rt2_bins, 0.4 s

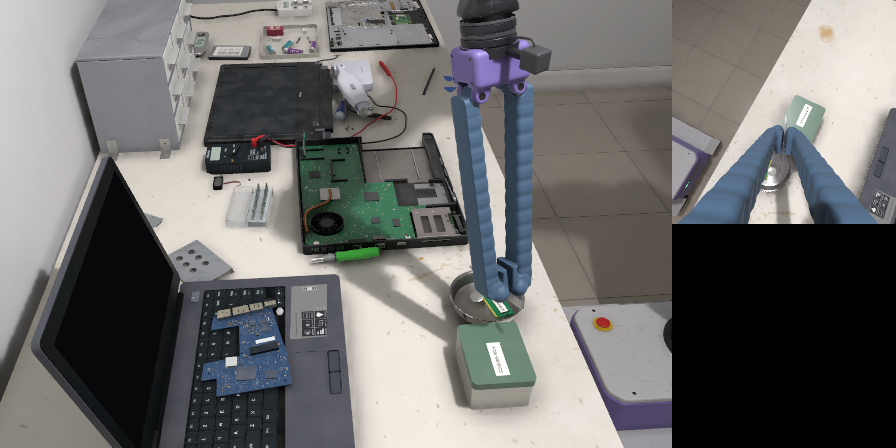R 682 398 123, -11 27 -96, 94 34 -1, 2. Camera 930 1051 748, -3 -78 -62, -100 6 -2

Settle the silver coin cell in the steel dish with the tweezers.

0 128 131 128 126 126 131 255
